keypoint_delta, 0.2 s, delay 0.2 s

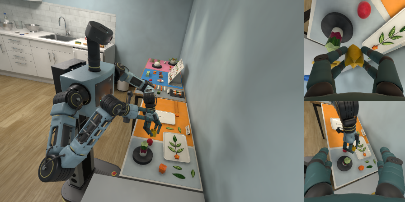R 7 470 642, 50 60 63, 86 -34 -38, 112, tips 19 -66 131, 19 66 131, -19 66 131, -19 -66 131. L 108 663 743, 25 90 -36, 83 0 56, 29, tips 19 22 131, 19 -23 131, -19 -23 131, -19 23 130. Base. Camera 827, 8 51 86, 99 -15 0

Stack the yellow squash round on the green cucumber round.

R500500499500500501500500501 L458496446480499483502499505t500496499i500507498m500507498r500493498 B500500500
